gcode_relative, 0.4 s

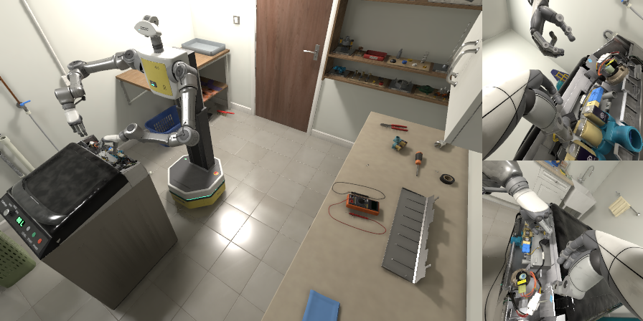R 618 -189 1065, 0 0 -100, 53 85 0, 34, tips 14 25 134, 25 76 135, 6 76 135, -11 43 71. L 620 -29 974, 55 -23 -80, -49 69 -54, 16, tips 16 -28 122, 17 -74 124, 7 -47 80, -11 -44 71. Base. Camera 1074 1279 1928, -59 -41 -70, -54 84 -3

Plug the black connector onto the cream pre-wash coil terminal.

T2 G91 G1 X19.7 Y0.5 Z-16.6 A0.6 B-0.1 C0.0 S16.0
